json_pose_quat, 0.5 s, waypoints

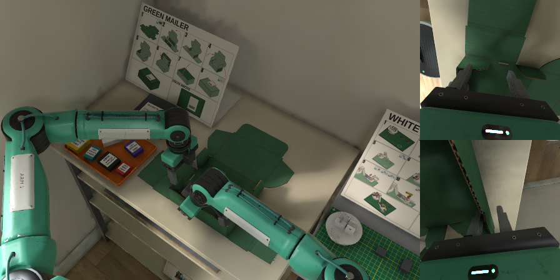R 511 209 845, 0 39 -92, -100 0 0, 28. L 584 289 875, -2 -3 -100, 100 0 -2, 73. Base. Camera 81 -187 1896, 50 37 -78, 59 -81 0
{"right": {"position": [0.511, 0.209, 0.845], "rotation": [0.138, -0.693, 0.694, 0.141], "gripper": 0.028}, "left": {"position": [0.584, 0.289, 0.875], "rotation": [0.005, 0.708, 0.706, -0.020], "gripper": 0.073}, "base": [0.000, 0.000, 0.000]}

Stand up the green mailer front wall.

{"right": {"position": [0.511, 0.219, 0.813], "rotation": [0.137, -0.693, 0.693, 0.141]}, "left": {"position": [0.584, 0.289, 0.867], "rotation": [0.011, 0.708, 0.707, -0.011], "gripper": 0.072}}
